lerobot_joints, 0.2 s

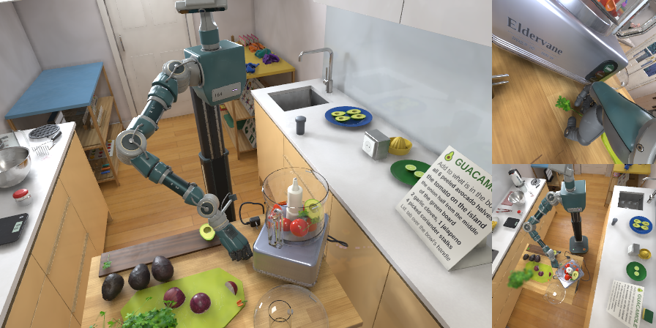R joints 55 52 -95 85 35 -24 48, 552 -218 -14, 1 0 -100, 94 33 1, 13, tips 17 27 107, 17 67 108, 6 44 74, -10 41 66, -22 39 60. Torso joints 908. Base. Camera 1235 -526 886, -73 39 -56, 51 86 -7
{"j1.pos": 54.9, "j2.pos": 51.8, "j3.pos": -95.4, "j4.pos": 84.6, "j5.pos": 35.5, "j6.pos": -24.2, "j7.pos": 47.6, "grip.pos": 14, "thumb_x.pos": 17.3, "thumb_y.pos": 27.0, "thumb_z.pos": 106.5, "index_x.pos": 17.3, "index_y.pos": 66.7, "index_z.pos": 107.6, "middle_x.pos": 5.8, "middle_y.pos": 43.6, "middle_z.pos": 73.7, "ring_x.pos": -9.6, "ring_y.pos": 40.5, "ring_z.pos": 65.7, "little_x.pos": -21.6, "little_y.pos": 38.9, "little_z.pos": 59.7, "t1.pos": 908.1, "forward.pos": 0.0, "left.pos": 0.0, "turn_left.pos": 0.0}

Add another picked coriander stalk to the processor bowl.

{"j1.pos": 54.9, "j2.pos": 51.8, "j3.pos": -95.4, "j4.pos": 84.6, "j5.pos": 35.5, "j6.pos": -24.2, "j7.pos": 47.6, "grip.pos": 6, "thumb_x.pos": 17.3, "thumb_y.pos": 32.0, "thumb_z.pos": 106.5, "index_x.pos": 17.3, "index_y.pos": 61.7, "index_z.pos": 107.6, "middle_x.pos": 5.8, "middle_y.pos": 43.6, "middle_z.pos": 73.2, "ring_x.pos": -9.6, "ring_y.pos": 40.6, "ring_z.pos": 65.0, "little_x.pos": -21.4, "little_y.pos": 39.0, "little_z.pos": 59.1, "t1.pos": 908.1, "forward.pos": 0.0, "left.pos": 0.0, "turn_left.pos": 0.0}
